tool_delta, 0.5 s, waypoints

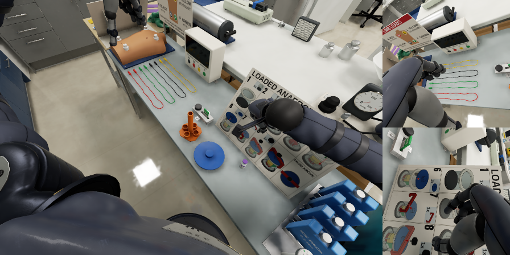R 237 464 340, 37 93 8, -22 1 97, 27, tips 15 18 124, 15 76 125, 6 44 74, -10 40 66, -21 39 60. L -159 198 438, 0 100 0, -42 0 -91, 96, tips 15 12 123, 21 -106 124, 4 -106 125, -13 -107 122, -28 -104 102. Base. Camera 652, 0 82 57, 100 0 0

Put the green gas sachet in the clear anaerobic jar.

R622664523480477465500t500500500i500499500m500500500r500500500l500500500 L500500500500500500500 B500500500
